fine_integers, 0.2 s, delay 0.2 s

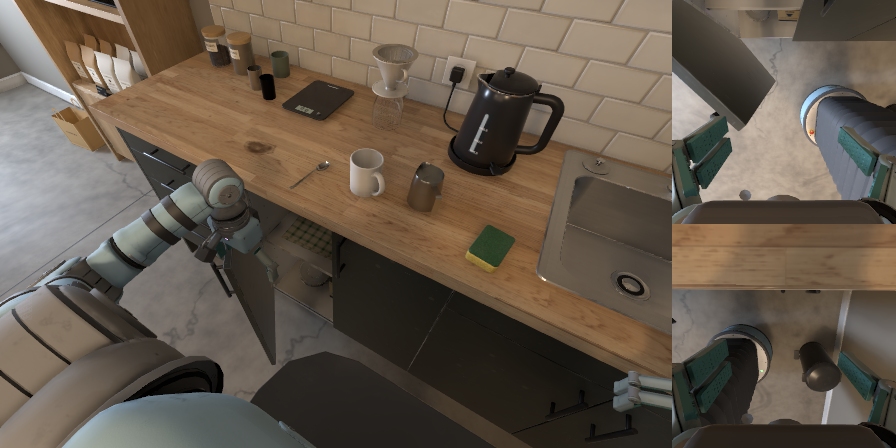R 429 -354 901, 0 0 -100, 0 -100 0, 120. L 303 390 912, 0 0 -100, 0 -100 0, 120. Camera 86 41 1482, 55 34 -76, 53 -85 0
42877,-35398,90057,31410,7,-5,11999,30339,39015,91165,31415,1,-2,12000

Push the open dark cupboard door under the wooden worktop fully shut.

42877,-35398,90057,31410,7,-5,11999,29646,40567,91141,31269,-544,-349,9968
